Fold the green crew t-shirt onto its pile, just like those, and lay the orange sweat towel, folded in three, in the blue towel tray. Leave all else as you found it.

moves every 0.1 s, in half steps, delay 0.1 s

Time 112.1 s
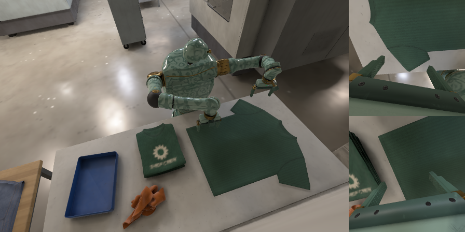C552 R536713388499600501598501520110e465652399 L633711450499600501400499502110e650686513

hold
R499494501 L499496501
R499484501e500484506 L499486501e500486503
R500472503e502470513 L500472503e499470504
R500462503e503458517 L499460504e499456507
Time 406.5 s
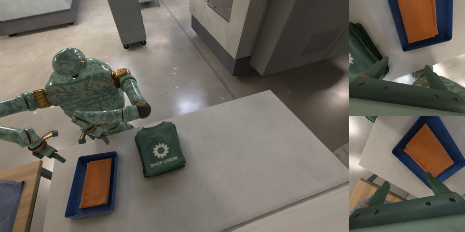C552 R325699344501600499590499456092e257627359 L379703370500600499407501537092e447659387

R490490518501504501500 L516492510
hold
hold
hold
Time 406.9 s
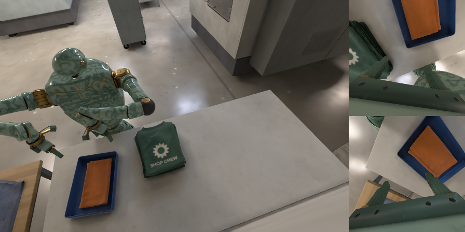C552 R322696348500600500588500453092e253626362 L383701372500600500408500539092e453657391

L500498503
R500498503 L499498501
L499498501
hold
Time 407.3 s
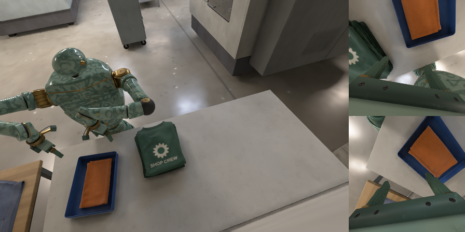C552 R322696348500600500588500453092e253626362 L383701372500600500408500539092e453657391

hold
hold
hold
hold
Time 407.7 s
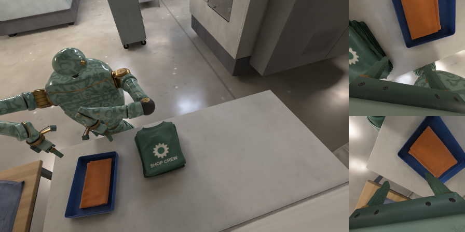C552 R322696348500600500588500453092e253626362 L383701373500600500408500539092e453657391

hold
hold
hold
hold
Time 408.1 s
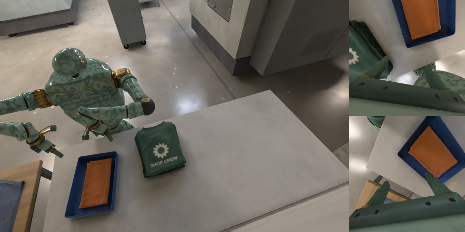C552 R322696348500600500588500453092e253626362 L383701373500600500408500539092e453657391

done
